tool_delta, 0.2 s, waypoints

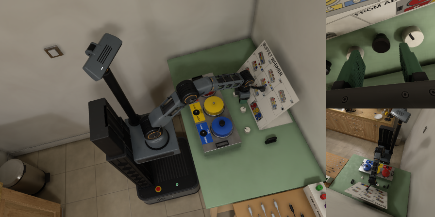R 246 1320 792, -1 100 0, 4 0 -100, 56. Base. Camera 2240, -15 86 49, 98 17 0

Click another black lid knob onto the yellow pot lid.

R501501514500500499500 B500500500
